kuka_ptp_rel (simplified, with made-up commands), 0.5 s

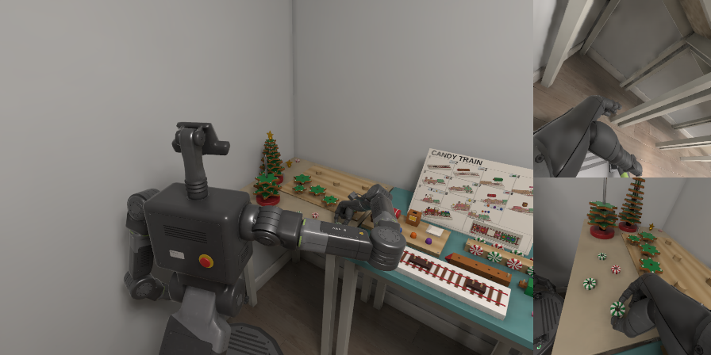R joints 28 82 -27 93 122 -67 -33, 401 -396 880, -25 32 -91, 79 61 0, 15, tips 15 25 125, 15 67 126, 7 43 74, -10 40 66, -22 39 60. L joints -12 13 -29 62 127 -39 -47, 180 0 494, -18 -96 -23, -94 10 33, 96, tips 15 12 123, 21 -106 124, 4 -106 125, -13 -107 122, -28 -104 102. Torso joints 238. Base. Camera -620 -468 1670, 82 31 -49, 32 -95 -6

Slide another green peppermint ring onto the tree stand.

R: PTP_REL {A1 18.31, A2 -9.26, A3 -1.75, A4 5.87, A5 -10.88, A6 -9.12, A7 20.58}
R: GRIP(0.3)
R: SET_thumb({thumb_x 1.1, thumb_y 11.6, thumb_z -3.1})
R: SET_index({index_x 1.9, index_y -11.7, index_z -3.0})
R: SET_middle({middle_x 0.1, middle_y 0.1, middle_z -5.8})
R: SET_ring({ring_x 0.1, ring_y 0.1, ring_z -4.8})
R: SET_little({little_x 1.3, little_y 0.5, little_z -4.8})
L: PTP_REL {A1 0.09, A2 -0.10, A3 0.04, A4 -0.30, A5 0.04, A6 -0.12, A7 -0.13}
